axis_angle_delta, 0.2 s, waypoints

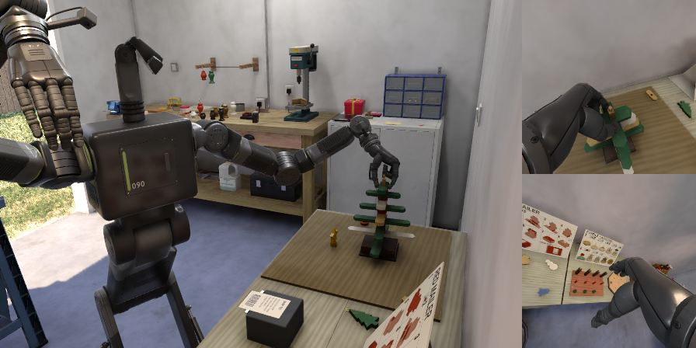R 439 -262 603, 0 0 -100, 100 0 0, 96, tips 15 -12 123, 21 106 124, 4 106 125, -13 107 122, -28 104 102. L 345 672 251, 24 -44 -87, -87 -49 0, 14, tips 16 -26 124, 15 -65 125, 7 -45 63, -10 -43 56, -22 -42 51. Base. Camera 1117 -381 739, -77 55 -33, 60 80 -4

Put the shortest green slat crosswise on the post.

right position: 0.0 0.0 0.0; rotation: 0.20 -0.82 -0.54 0.1
left position: 0.0 0.1 0.4; rotation: 0.07 -0.10 0.99 0.1; gripper: 1.9; thumb: 0.0 0.4 0.0; index: 0.0 -0.3 0.0; middle: 0.0 0.0 0.1; ring: 0.0 0.0 0.0; little: 0.0 0.0 0.0
base: 0.0 0.0 0.0
